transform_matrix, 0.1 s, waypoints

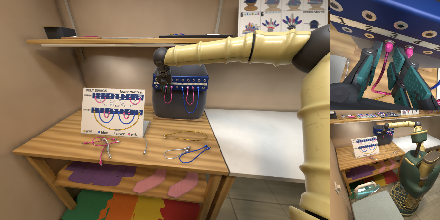R 830 -130 1071, 58 -17 -80, -28 -96 0, 22. Head -9 28. Camera 140 -15 1290, 87 -14 -47, -16 -99 0
matrix: 0.768 -0.282 0.575 0.830 -0.223 -0.959 -0.173 -0.130 0.601 0.004 -0.799 1.071; gripper: 0.022
head: -0.157 0.489

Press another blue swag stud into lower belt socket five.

matrix: 0.768 -0.281 0.576 0.809 -0.224 -0.960 -0.169 -0.125 0.600 0.001 -0.800 1.091
head: -0.146 0.500
